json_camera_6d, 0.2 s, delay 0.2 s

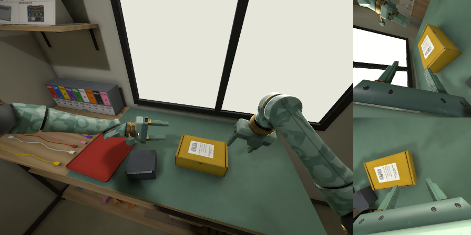R 240 109 506, -12 63 77, 95 29 -9, 70. L -55 59 578, 96 7 27, -22 80 56, 70. Base. Head 14 38. Camera 582, 0 -79 -62
{"right": {"position": [0.240, 0.109, 0.506], "rotation": [0.275, -0.721, 0.636, 0.954, 0.286, -0.088], "gripper": 0.070}, "left": {"position": [-0.055, 0.059, 0.578], "rotation": [0.181, 0.598, -0.781, -0.215, 0.799, 0.562], "gripper": 0.070}, "base": [0.000, 0.000, 0.000], "head": [0.245, 0.664]}

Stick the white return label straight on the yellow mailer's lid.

{"right": {"position": [0.243, 0.110, 0.502], "rotation": [0.275, -0.719, 0.639, 0.954, 0.286, -0.089], "gripper": 0.070}, "left": {"position": [-0.059, 0.059, 0.577], "rotation": [0.180, 0.599, -0.781, -0.215, 0.798, 0.562], "gripper": 0.070}, "base": [0.000, 0.000, 0.000], "head": [0.244, 0.664]}
